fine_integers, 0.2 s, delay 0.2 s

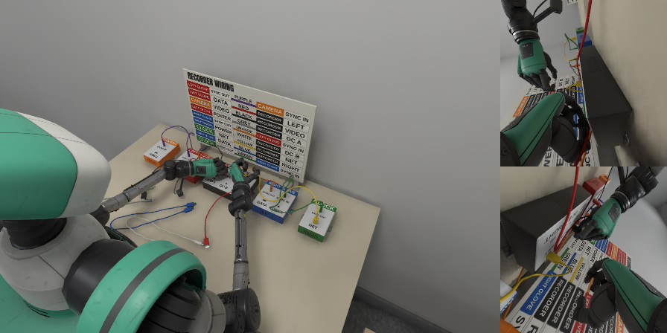R 644 -25 147, 99 -14 -7, 14 99 0, 15, tips 17 26 106, 17 69 108, 6 44 74, -10 40 66, -21 39 59. L 655 122 62, 92 -9 -39, 0 98 -21, 7, tips 14 -32 106, 18 -61 109, 6 -45 62, -10 -43 56, -22 -41 50. Base. Camera -37 -414 917, 61 36 -70, 49 -87 -1
64433,-2525,14690,1203,16351,-1062,1509,1681,2603,10647,1724,6854,10777,640,4371,7380,-974,4049,6576,-2149,3907,5933,65468,12241,6158,-1326,19744,-2134,667,1370,-3166,10648,1794,-6146,10925,642,-4520,6240,-1026,-4322,5577,-2212,-4147,5045,0,0,0

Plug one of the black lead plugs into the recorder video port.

64600,-2528,14564,1202,16368,-1065,1529,1685,2542,10708,1720,6824,10822,641,4376,7371,-975,4047,6586,-2099,3899,5930,65464,12240,5108,-1368,19802,-2187,0,1991,-4884,9692,2202,-4171,9690,640,-4522,6234,-1062,-4291,5631,-2178,-4147,5036,8,-5,-3
